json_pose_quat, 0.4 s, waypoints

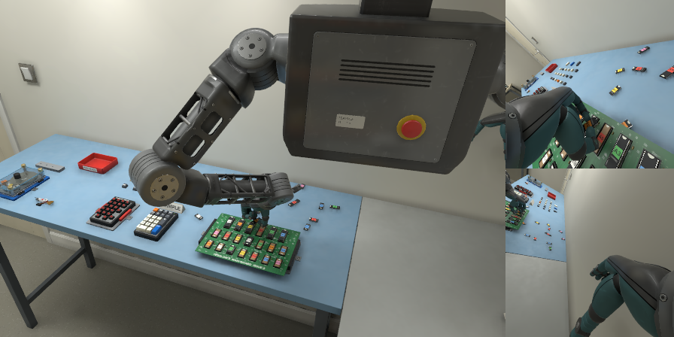R 353 -382 308, 1 -1 -100, 64 77 0, 96, tips 15 -12 123, 21 106 124, 4 106 125, -13 107 122. L 168 267 46, 0 -1 -100, -58 -82 1, 4, tips 18 -33 106, 19 -60 108, 7 -44 66, -10 -41 59. Base. Camera -721 81 803, 83 19 -52, 23 -97 1
{"right": {"position": [0.353, -0.382, 0.308], "rotation": [0.006, 0.342, 0.940, -0.001], "gripper": 0.096, "thumb": [0.015, -0.012, 0.123], "index": [0.021, 0.106, 0.124], "middle": [0.004, 0.106, 0.125], "ring": [-0.013, 0.107, 0.122]}, "left": {"position": [0.168, 0.267, 0.046], "rotation": [0.003, 0.953, -0.304, 0.002], "gripper": 0.004, "thumb": [0.018, -0.033, 0.106], "index": [0.019, -0.060, 0.108], "middle": [0.007, -0.044, 0.066], "ring": [-0.010, -0.041, 0.059]}, "base": [0.000, 0.000, 0.000]}

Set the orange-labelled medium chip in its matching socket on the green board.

{"right": {"position": [0.352, -0.382, 0.308]}, "left": {"position": [0.100, 0.210, 0.037], "rotation": [-0.001, 0.997, -0.082, 0.001], "gripper": 0.000, "thumb": [0.018, -0.035, 0.105], "index": [0.019, -0.057, 0.107], "ring": [-0.010, -0.041, 0.060]}}
